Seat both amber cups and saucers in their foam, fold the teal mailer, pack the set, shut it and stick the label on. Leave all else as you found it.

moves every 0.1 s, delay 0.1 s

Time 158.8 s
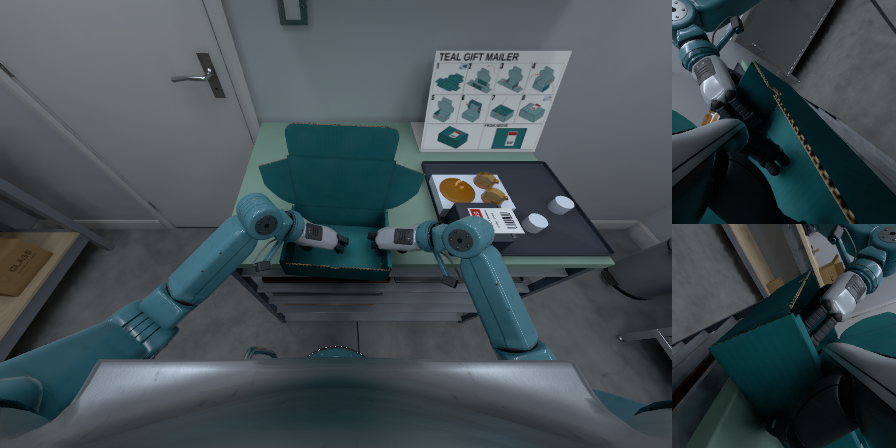C556 R530630320496592539402490514004t514538622i522555623m504558624e581608239 L491629318500596526400500502066t515494624i521412626m504413626e417601262 E500556

R498500501501499500500t504526488i498487494
R498498503505497497500t502513495i499494497m500495498 Li503499500
R497496505511496494500t499500500i500499500m499500500
R497495506515497495500t499499500i500501500m500501500e499501489
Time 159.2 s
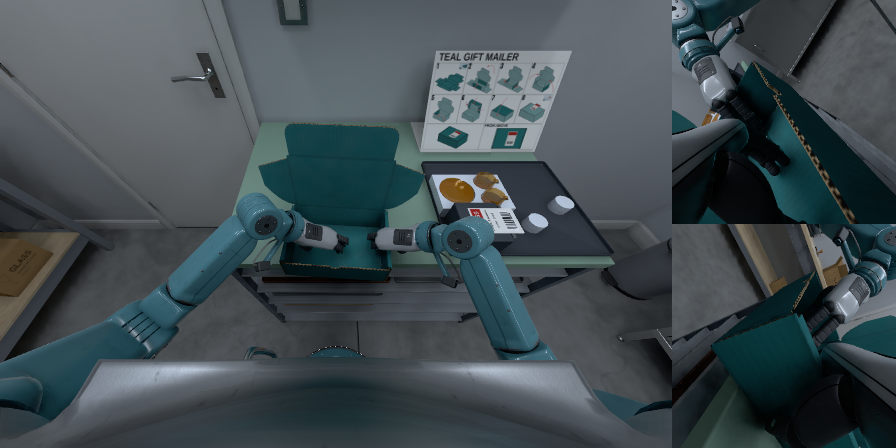C556 R530629321499589545401494511005t516537623i522556624m504558624e581608238 L491630318500596526400500502066t515494624i521412626m504413626e417601262 E500556

R498496505517498497500i500501500 Li504499500
R499499504517499498500m500501500
R500501503517499498500 Li504500500
R500504502512500499500t499503499
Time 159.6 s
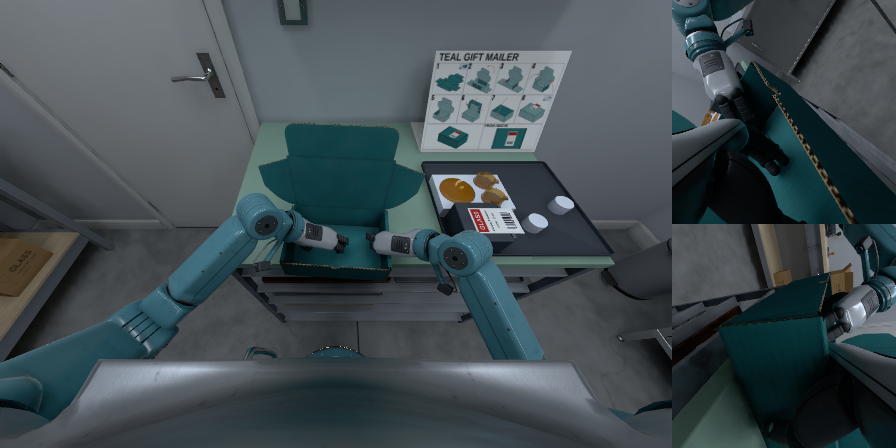C556 R530628323501576565400495507009t515534623i522557624m504559624e582608230 L491630318500596526400500501066t515494624i521412625m504413626e417601262 E500556

R500507501506500499500
R500511501t499504498i500499500 Li504501501
R500514500502499500500
Rt499505498 L497517499
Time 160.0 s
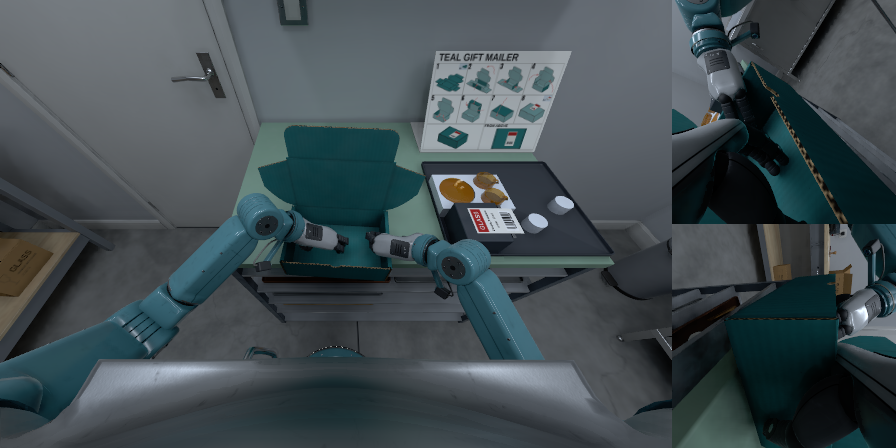C556 R530628324501573568400495508010t514533623i522557624m504559624e582608229 L491630318500596526400500501066t515494624i521411625m504413626e417601262 E500556

R501513500t499506498i500499500
Rt500507498 Li504502501
hold
R501511501t502502501i499503501m500501501
R501506503504502501500t503506499i498499500m500499500
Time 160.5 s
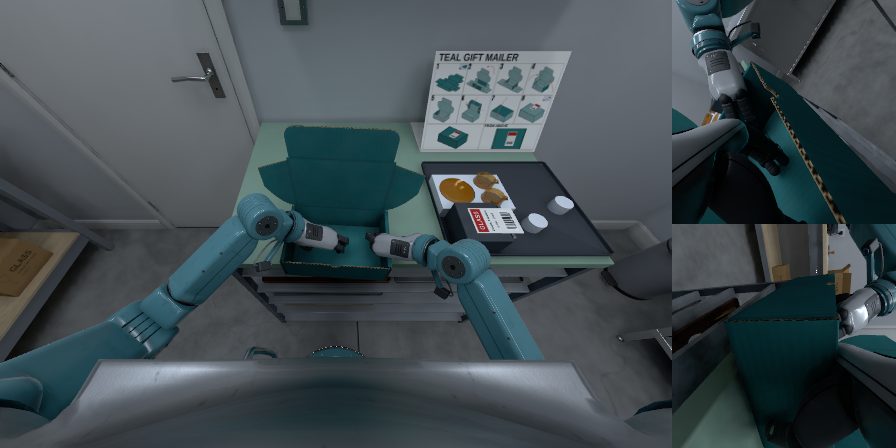C556 R530628323501574567400495508009t513534623i522556624m504559624e582608229 L491630318500596527400500501066t515494624i521412625m504413626e417602262 E500556

R501501505504504504500t503512497i498495498m500497499
R501501505t504522491i499487495m500493497
Rt504528487i499483492m500492496 Li504502502
Rt503528487i499485493
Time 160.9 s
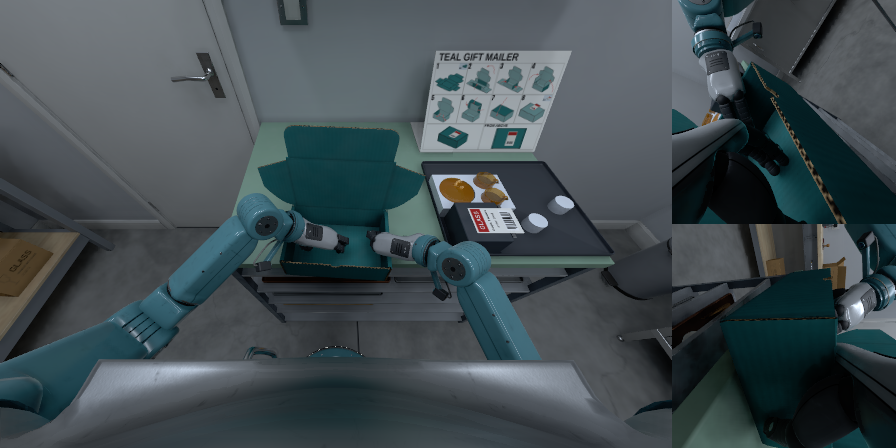C556 R530627324502573568401491512005t516536623i521554623m504557624e581608227 L491630318500596527400500501066t515494624i521412625m504413626e417601262 E500556

Rt503529487i499484493m501492497 L496513499
L497495500498500507500
L498473500
R500502503i500483492m500491496 L500452501499500505500i502503500
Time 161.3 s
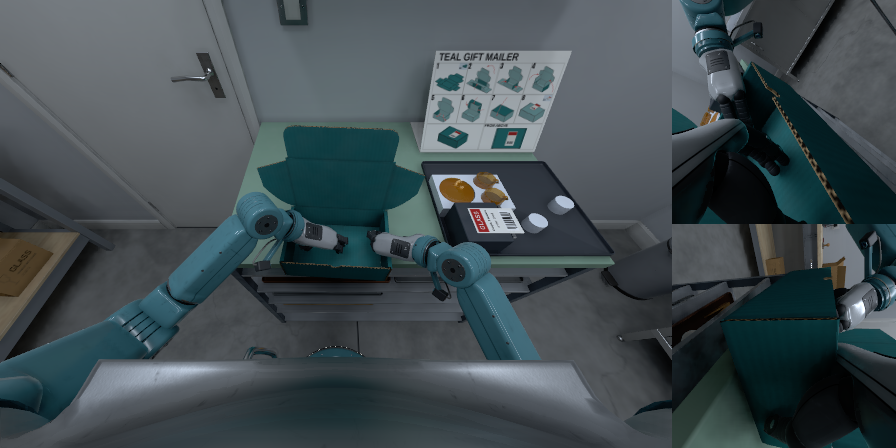C556 R530627324502573569401491512004t515537623i519555624m505557624e581608227 L490627317497597525400497501066t515494624i524413627m504413626e417600265 E500556

L499445500499500505500i498496499
R502502503 L497451502500498504500i497498499
R504502506 L495461505502495502500t500498500i497500499m500501500e507489518
R508502512501499500500e503499508 L495475505505490499500e504498505
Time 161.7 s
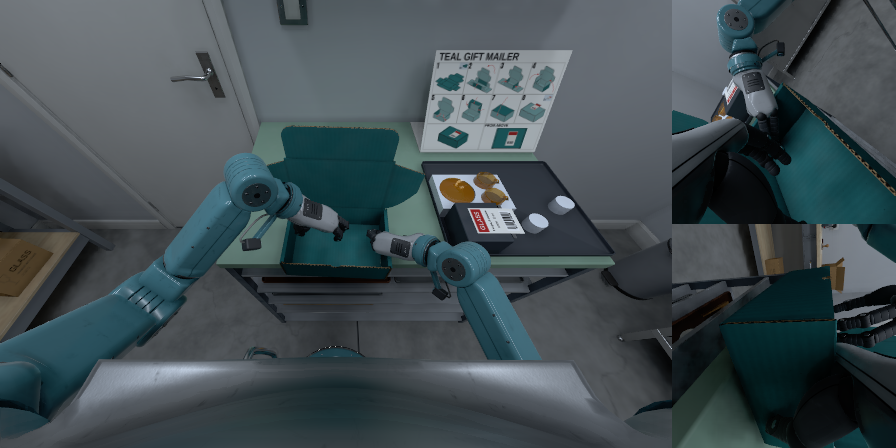C556 R530627325501572569401491511004t514537623i517555624m504557624e581608228 L489606318492596525400492499066t515494624i522412626m504413626e420594275 E500556

R511502516 L496488505508486498500t500497500i499503500m500502500
R512503518501498500500 L496495505509484497500t500496500i499501500
R513503518 L495496506509483496500t501488500i500506500m500505500
R513503518501498500500 L495497507509483496500t500499500i500499500m500501500
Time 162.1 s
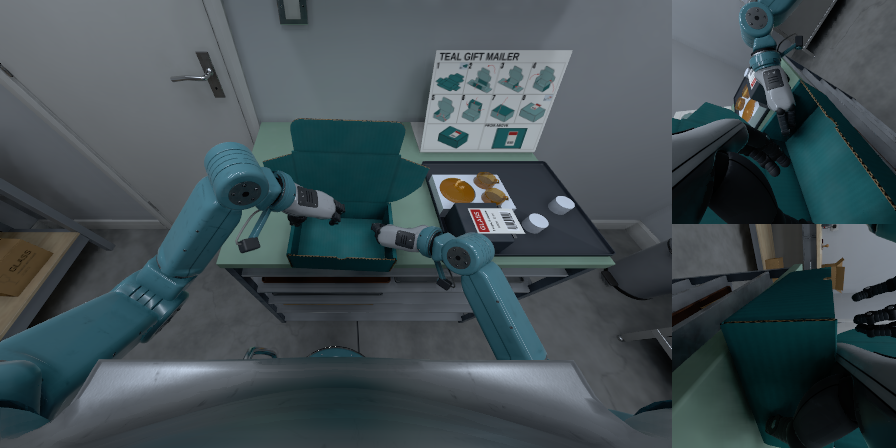C556 R534627331500572569401491509004t514537623i517555624m504557624e584607234 L487601320489594533402496478060t515490624i521415626m504415626e420597272 E500556

R513502518 L495497507510484497500t500491499i500506499m500504499
R513502519502498500500t503528487i503482492 L495497507510484497500t500503500i500501500m500501500
R513502519 L495497507510484496500t500501500m500503500
R513502518502498500500 L496497507510484496500i500501500
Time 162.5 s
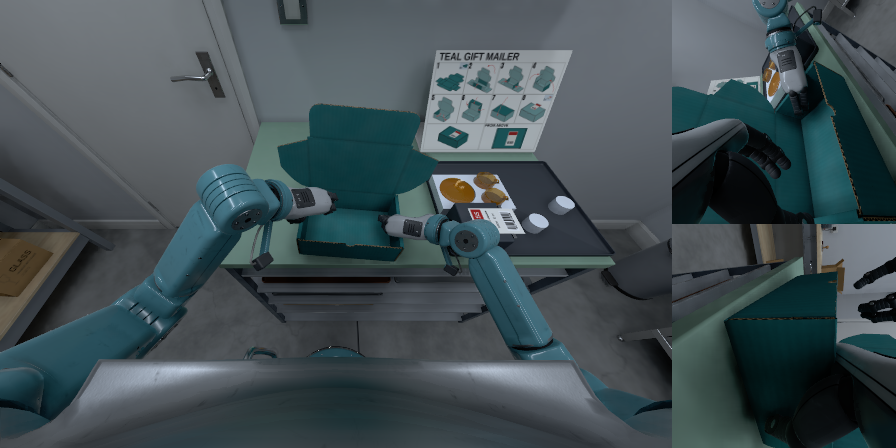C556 R539627338498573569401491507004t515537623i517555624m504556624e588605241 L484599324485589543411506455051t515485624i521419625m504418625e420600266 E500556

R512502517 L496497507509485497500m500501500
R509502511 L498498505506490498500
Rt501521491i503485493m500494497 L499500502
Rt500508497i501495498m500498499
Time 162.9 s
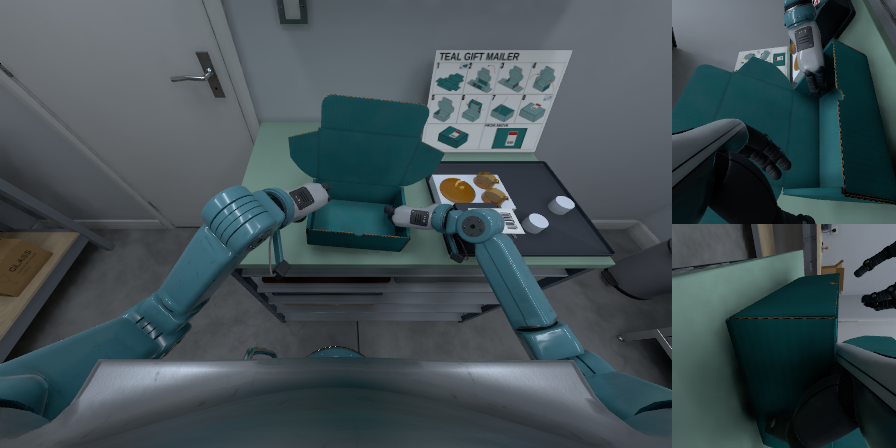C556 R543627343498572569401491506004t515537623i517555624m504556624e590603245 L483597326480585549420515442052t515487624i521420625m504420625e422602263 E500556

Rt500499500i499500500m500501500
Rt500499500i498501500m500502500
Rt500499500i499502500m500502500
Rt499499500i499503500m500503500
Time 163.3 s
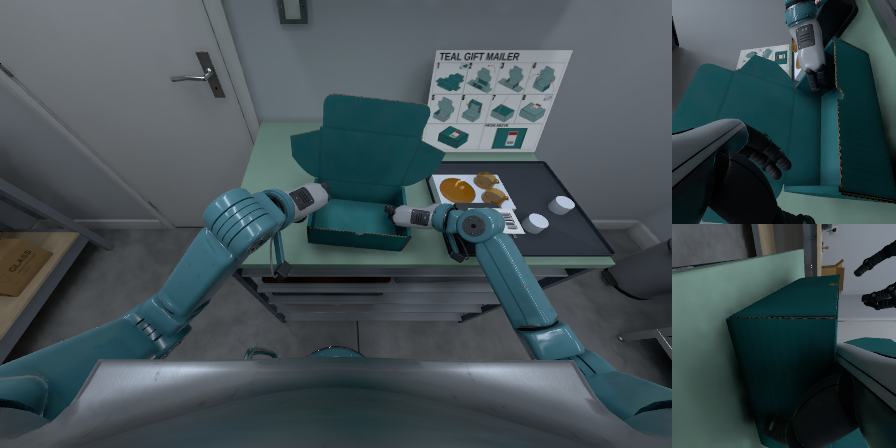C556 R543627343498572569401491506008t515534624i517556624m504557624e590603245 L483598326480585549420515442052t515487624i521420625m504420625e422602263 E500556

Rt499495500i500507500m500506500
Rt499491500i501509501m500509501
R500503500t500492500i503508501
Rt501495501i503506501m500505501
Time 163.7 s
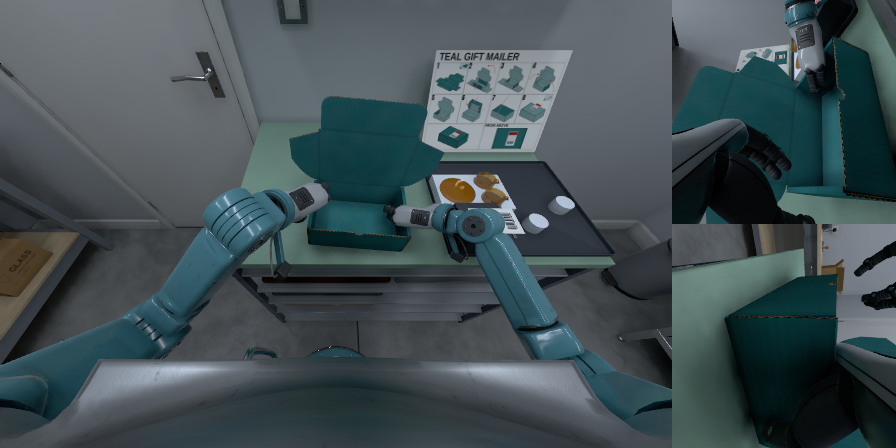C556 R543627344498572570401491506021t514528624i517564624m504565625e590603245 L483598326480585549420515442052t515487624i521420625m504420625e422602263 E500556

Rt501499501i503503501
hold
hold
Ri501500500
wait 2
